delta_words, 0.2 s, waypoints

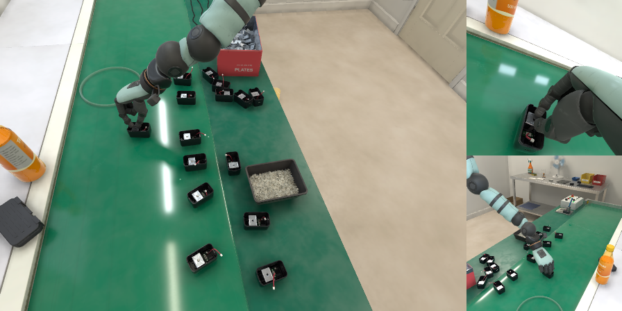R -247 538 490, -8 99 -10, -98 -6 18, 0, tips 15 39 124, 21 55 125, 5 43 74, -11 41 63, -27 37 58. Base. Camera 1331, 4 81 58, 100 -5 0

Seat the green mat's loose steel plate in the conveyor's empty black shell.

R right 1 up 10 away 1 ccw 1 open 1t500497500i500501500m500500500r500499502l500501502 B500500500
